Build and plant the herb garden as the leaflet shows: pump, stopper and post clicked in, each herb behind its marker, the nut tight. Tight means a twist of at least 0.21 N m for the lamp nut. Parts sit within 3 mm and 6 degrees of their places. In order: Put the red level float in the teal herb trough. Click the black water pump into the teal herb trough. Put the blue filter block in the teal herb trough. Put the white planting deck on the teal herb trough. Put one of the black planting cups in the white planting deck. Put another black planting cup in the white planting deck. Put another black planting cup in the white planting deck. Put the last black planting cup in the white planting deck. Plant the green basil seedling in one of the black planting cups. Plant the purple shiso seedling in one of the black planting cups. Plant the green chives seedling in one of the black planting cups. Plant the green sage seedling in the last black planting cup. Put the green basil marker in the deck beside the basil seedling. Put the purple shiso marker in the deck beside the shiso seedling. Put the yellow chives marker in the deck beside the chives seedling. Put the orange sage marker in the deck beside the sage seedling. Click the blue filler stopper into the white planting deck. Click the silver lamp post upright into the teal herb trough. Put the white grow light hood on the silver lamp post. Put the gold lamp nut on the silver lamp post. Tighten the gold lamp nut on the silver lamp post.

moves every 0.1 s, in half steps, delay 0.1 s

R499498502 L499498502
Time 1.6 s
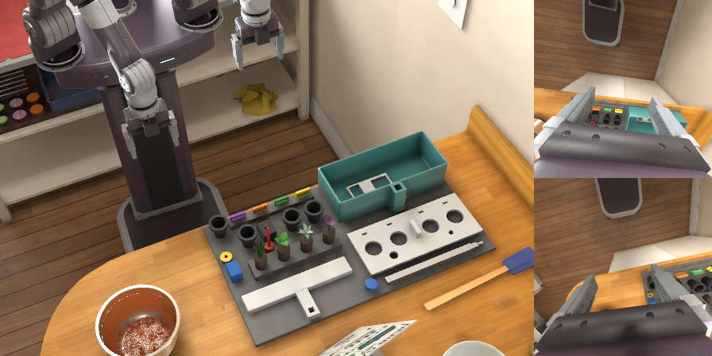C550 R420827542500600499594500535094e387720578 L484806593500600500594500534094e450705636

B503502500
B511506501
B522512502
R505502495 L505502495 B533518503
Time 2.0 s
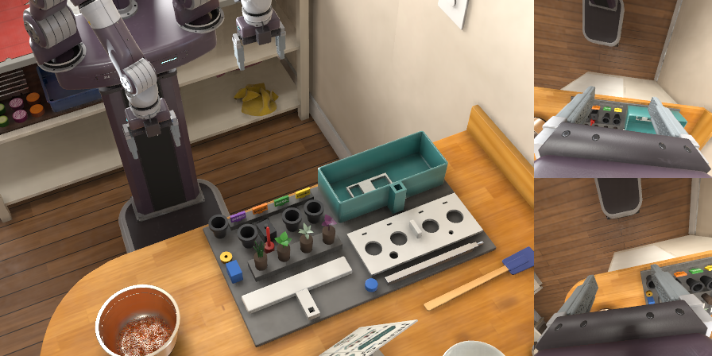C550 R422826541501600499594500535094e388720577 L486806592500600499594500535094e452705634

B542523504
B548527505
B553530506
B556531506
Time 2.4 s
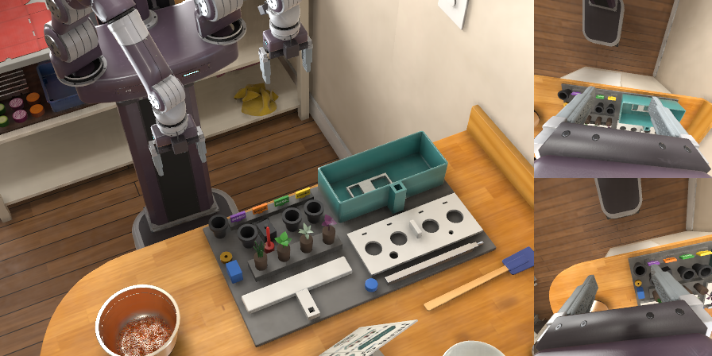C550 R440827526500600500593500536094e404721564 L503806578500600500593500536094e467705622

B557531506
B554530505
B550528505
B544524505
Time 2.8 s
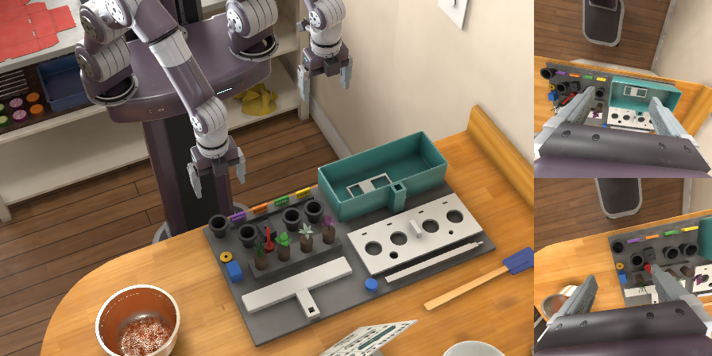C550 R464827509500600500593500538094e426721546 L526806562499600500593501537094e488705606

B535519504
B525514502
B514508501
hold
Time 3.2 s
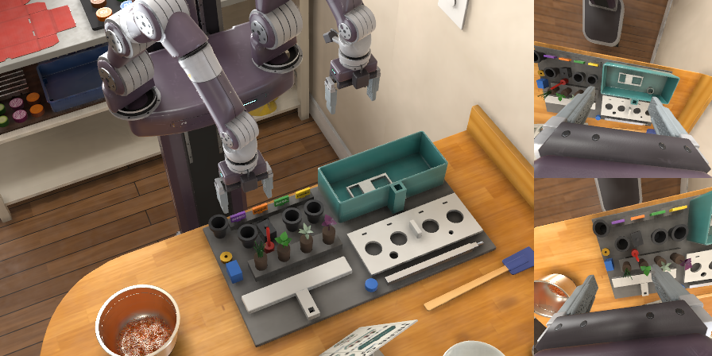C550 R477827500500600500592500539094e440720536 L539806553499600500592501538094e501705596

hold
hold
hold
hold
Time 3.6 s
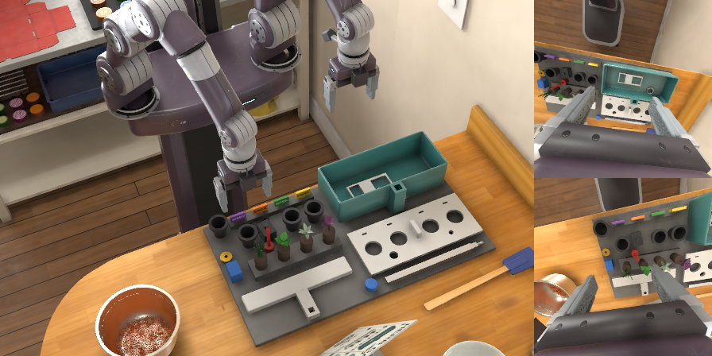C550 R476827501500600499592500539094e441720535 L538806554500600500592500538094e502705595

hold
hold
hold
hold
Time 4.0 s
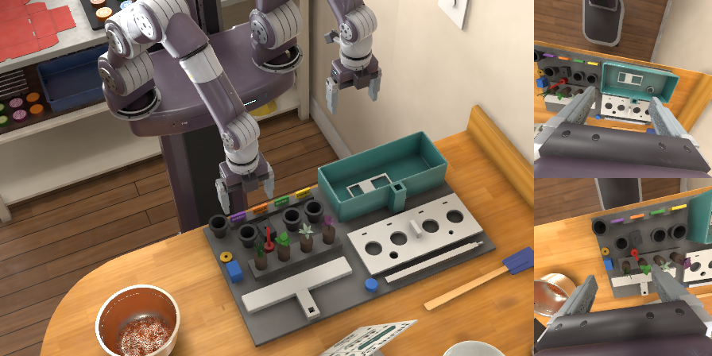C550 R477827500500600500592500539094e442721534 L539806553499600500592501538094e503705594

hold
R498502501 L498502501
R500514500e500516500 L498514501e500516500
R498532501e500534500 L498532501e500534500
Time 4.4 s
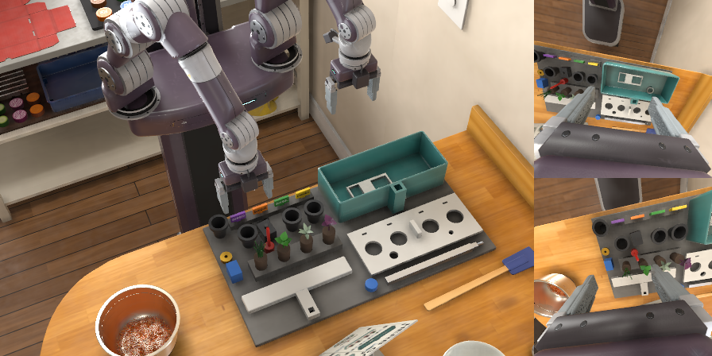C550 R477828500500600500592500539094e442721534 L538807553500600500592500538094e503705594

R497544503e500544500 L499544502e502544499
R499548502e503546497 L499548502e503544497
R498548501e503546497 L498548501e503544497
R498540501e498542501 L498540501e500542500
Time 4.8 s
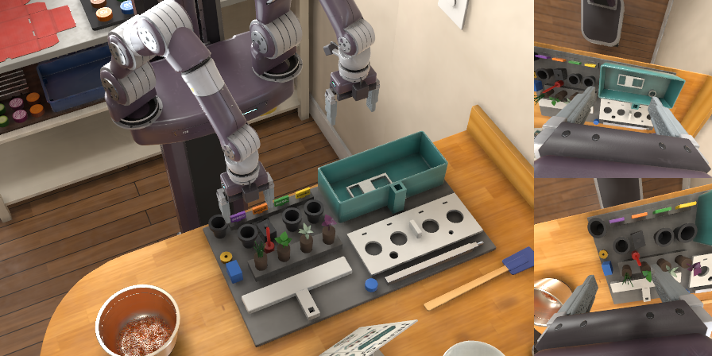C550 R477838500500600500592500539094e442729534 L538817553499600500592500538094e503713594

R499524502e495532505 L497524503e494536508
L497508503
R497498503
hold
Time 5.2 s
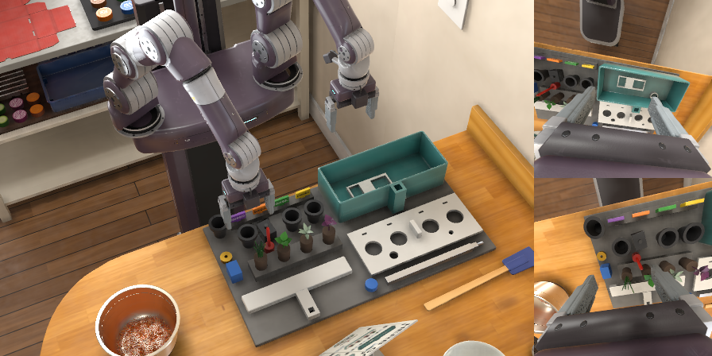C550 R477842500500600499592500539094e442736535 L538821553500600500592500538094e503721595

hold
hold
R472490497500502500500 L478508481500498500460
R444480492500506500500 L456518460500494500460
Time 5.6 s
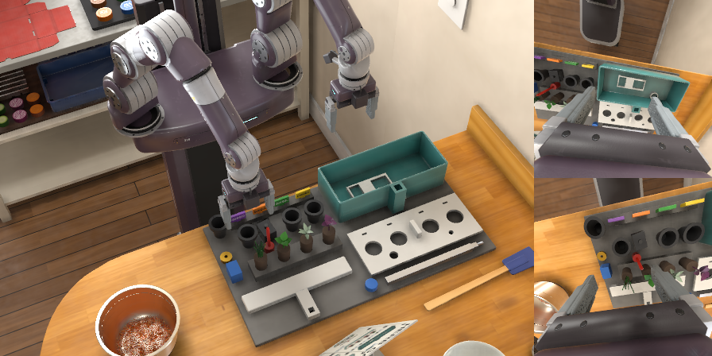C550 R476842500500600500592500539094e442736534 L538822552500600500592500539091e503720594

R418470486500508500500 L439528442500492500460
R404466482500510500500 L428532430498490501463
R398464481500510500500 L424536425498488501500
R399462485501510502500 L424536425498488501500
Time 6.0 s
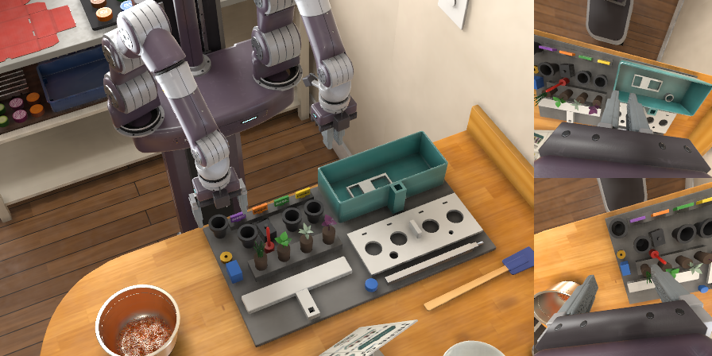C550 R459836496501600499595499533094e431730536 L525828539500600501590500545017e504722586

R398462490499512502500 L426536424496490501500
R398466496499512502500 L427536426496490501500
R396468507501512502500 L427536426496488501500
R396470515501512502500 L426536424496488501500
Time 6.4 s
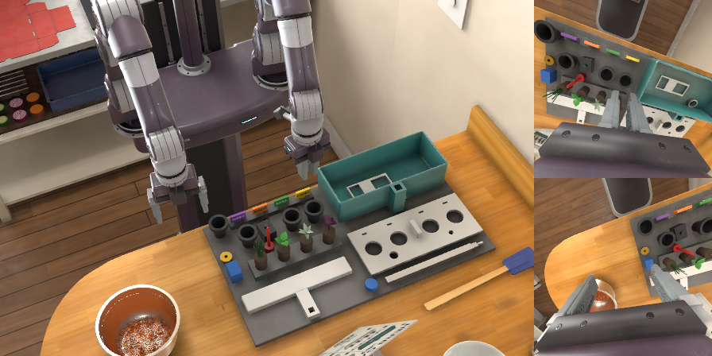C550 R437828494501600499597499525094e419725542 L509836523501600501586499552017e501727572

R397472525501512504500 L427536426499486502500
R399476533501512504500 L427538428499484502500
R401478541499514504500 L435536432496488501500
R403482548499514502500 L443534442
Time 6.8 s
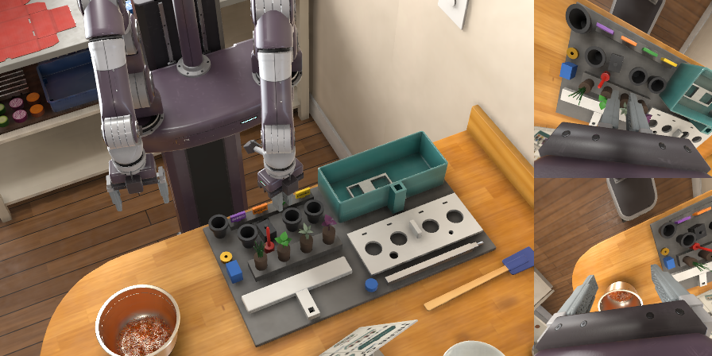C550 R416823499501600499599499516094e410721551 L494845507500600501580499561017e495735557

R411486561501514502500 L461530461
R417490569501516504500 L478524479
R423492576501516504500 L492512492
R431496576501514504500
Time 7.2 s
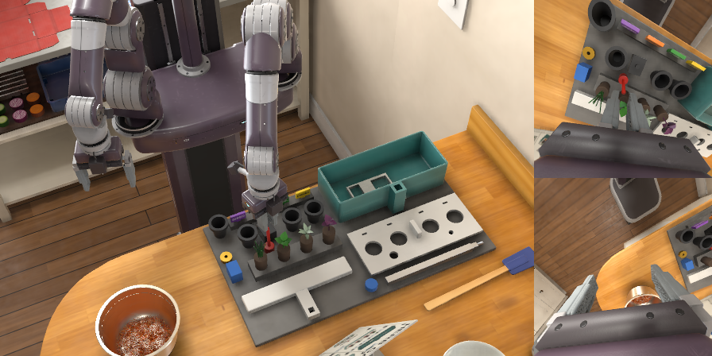C550 R396821512501600498600499505094e407720564 L486851500500600500579499561017e491743549

R445498564503512503500
R461498548503510503500 L501500502
R478498526
hold
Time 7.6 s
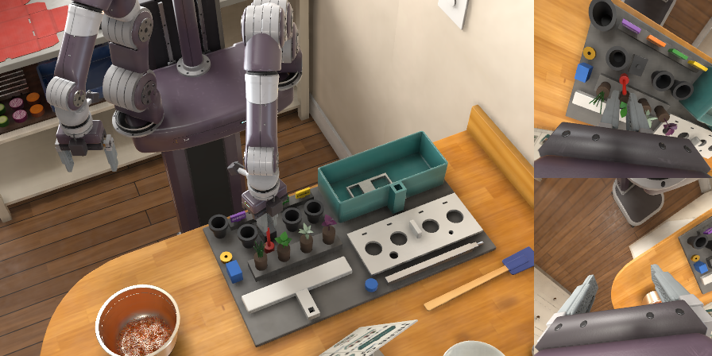C550 R386821524500600498600500496094e410720572 L486851500500600500579500561017e491743548

hold
hold
hold
hold
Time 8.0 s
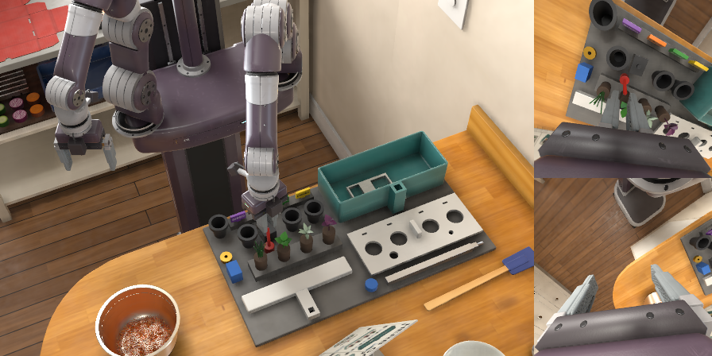C550 R385821524499600499600501496094e411720573 L486851500500600499579500561017e490743548

R501498504 L501496504
L503496503
R501498504
hold
hold
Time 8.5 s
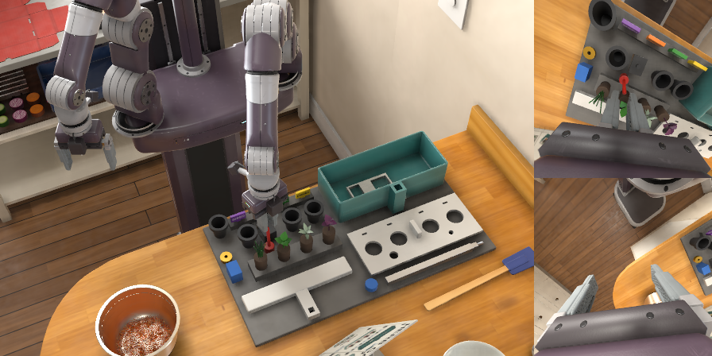C550 R385820525499600499600501496094e411720573 L486851500500600499579500561017e491743548

L500520506
L500538508
R501498502 L502540506
L502530501
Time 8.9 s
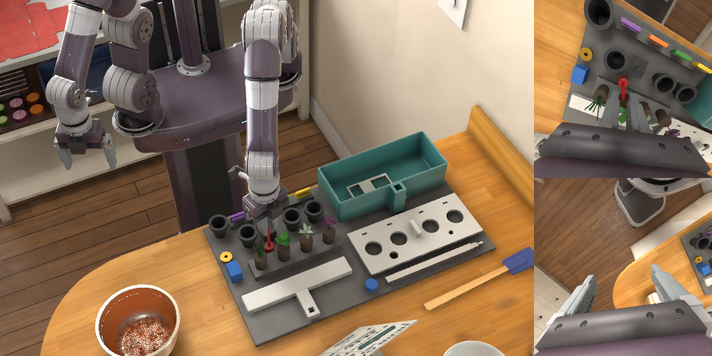C550 R385820525499600499600501496094e411720573 L486856501500600500579500561017e490745547

L501518502
L501508504
hold
hold
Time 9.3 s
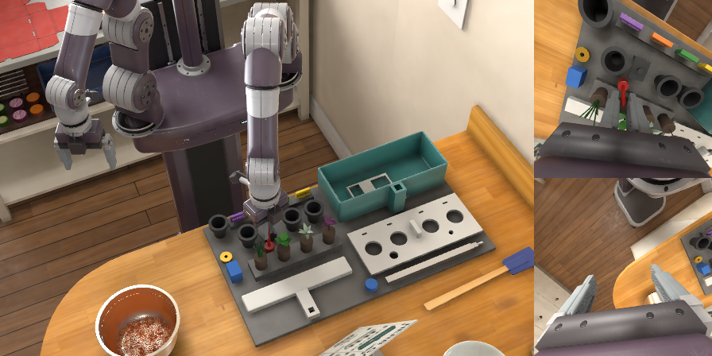C550 R385820524499600499600501496094e411720573 L486860501500600500579500561017e490748544

L501498502500500500483
hold
hold
hold
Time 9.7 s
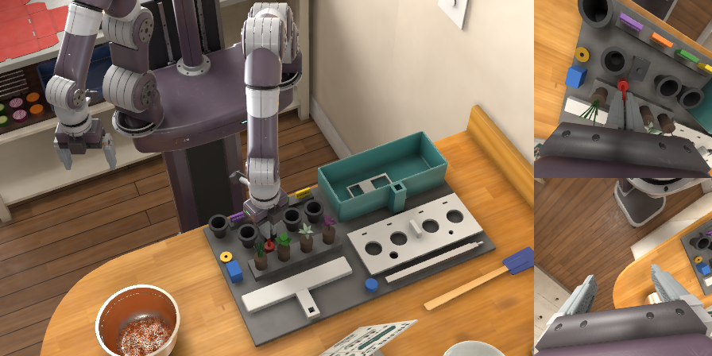C550 R385820525499600499600501496094e411720573 L486860501500600500579500561006e490748544

L501494502
L501468502
L501438502
L501412504
L506396507
